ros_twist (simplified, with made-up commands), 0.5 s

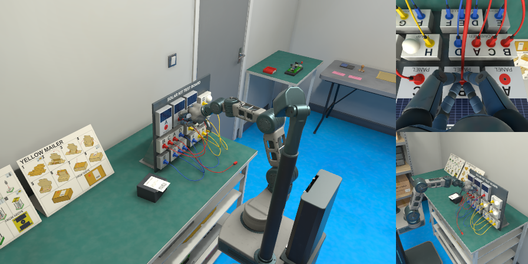R 649 -198 302, 82 2 -58, 39 72 58, 12, tips 0 -15 158, 16 0 161, 0 16 158, -16 0 158. Base. Camera -320 1044 1214, 49 -69 -53, -80 -60 4

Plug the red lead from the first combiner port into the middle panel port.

twist: {linear: {x: -0.034, y: -0.002, z: 0.004}, angular: {x: 0.00, y: 0.00, z: 0.00}}
gripper: {position: 0.000}
thumb: {thumb_x: 0.000, thumb_y: -0.018, thumb_z: 0.007}
index: {index_x: 0.000, index_y: 0.000, index_z: 0.000}
middle: {middle_x: 0.000, middle_y: 0.000, middle_z: 0.000}
ring: {ring_x: 0.000, ring_y: 0.000, ring_z: 0.000}
cmd_vel: {linear: {x: 0.001, y: 0.000}, angular: {z: 0.004}}
